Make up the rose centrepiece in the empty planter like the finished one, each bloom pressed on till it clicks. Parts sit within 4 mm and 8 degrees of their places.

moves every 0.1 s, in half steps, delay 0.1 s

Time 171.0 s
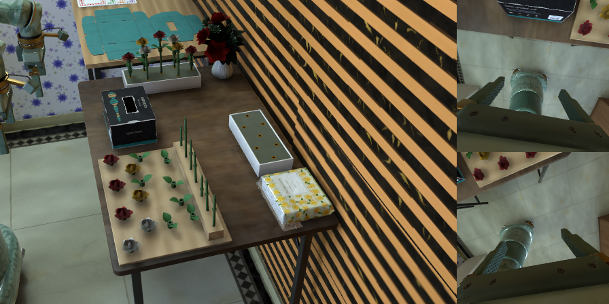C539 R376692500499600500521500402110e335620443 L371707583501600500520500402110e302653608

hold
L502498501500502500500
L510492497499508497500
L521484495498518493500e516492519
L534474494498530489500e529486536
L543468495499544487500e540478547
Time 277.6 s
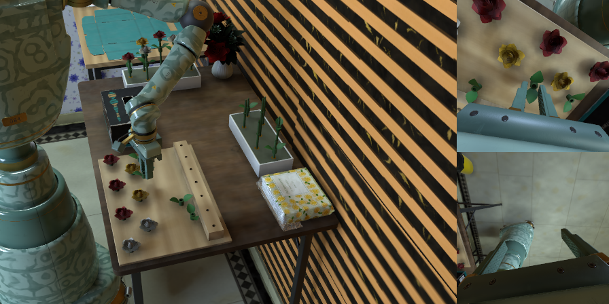C539 R341692437500600500417500444110e269643445 L452747536499600499445500583022e483651585

L551458540499462504500
L552462543497462503500
L554464544497462501500
L555464542497464501500
L555464542497464501500
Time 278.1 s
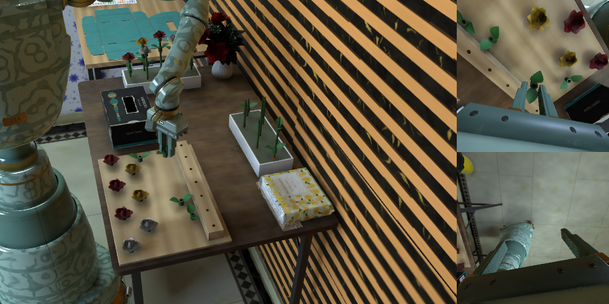C539 R341692438500600500417500444110e269643445 L464737546498600497421500562022e482639604

L557466542497462501500
L556468544497462501500
L557468542497464501500
L557468542497464501500
L559468543497464501500
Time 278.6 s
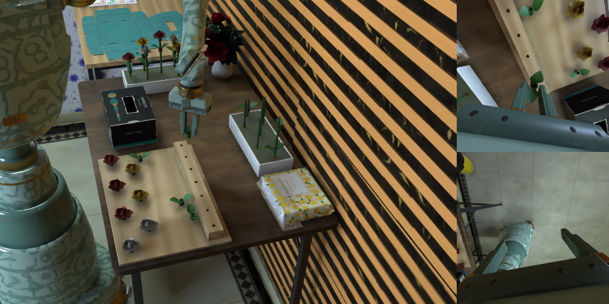C539 R341692438500600500417500444110e269643445 L481727559498600493404500528022e475630620

L558468545497462501500
L558470545496462499500e474486535
L558470545496464499500e472490534
L558472545498464499500
L558474545498462499500
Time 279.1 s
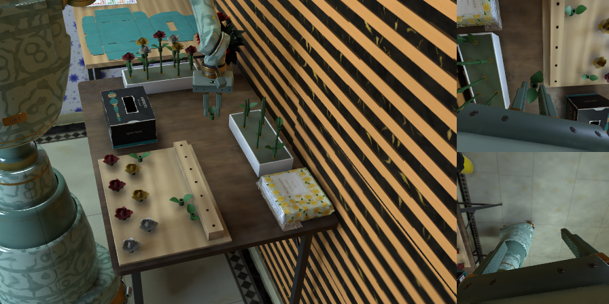C539 R341692438500600500417500444110e269643445 L497719571500599489400500494022e468625630

L560474546496462499500
L560474546496464499500
L560474546498464499500
L562476546499462497500
L562480546497462497500
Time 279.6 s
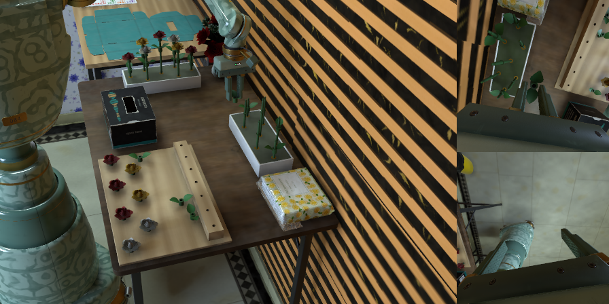C539 R341692438500600500417500444110e269643445 L513712583505599488408499460022e464623634

L563482549497464497500e499506502
L563484549499464497500e503506497
L561488548499464497500e507508494
L555494542499468497500
L545498534499474497500
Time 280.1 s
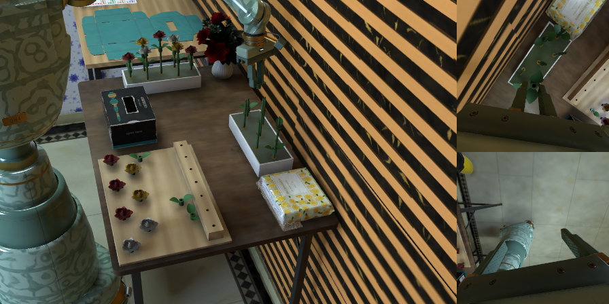C539 R341692438500600500417500444110e269643445 L529708596511599488427499431022e464624633

L526500522499484497500
hold
hold
hold
L498522499502498501500
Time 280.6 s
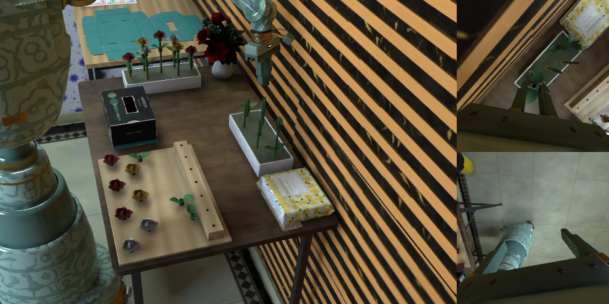C539 R341692438500600500417500444110e269642445 L534708600513598488434499425022e466624632

L497546501501494503500
L497552501
L499544502
L499536502
L498530499
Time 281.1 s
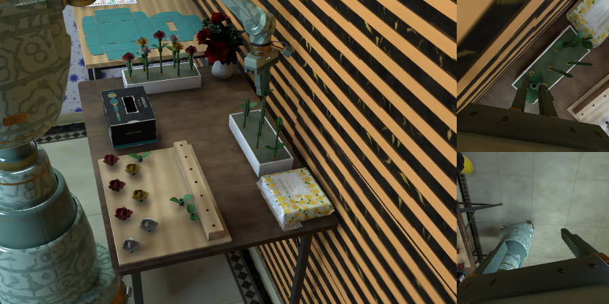C539 R341692438500600500417500444110e269642445 L534719600512599489436499423022e469626628

L500516500
L500504500
hold
hold
hold
L500502500509500510500
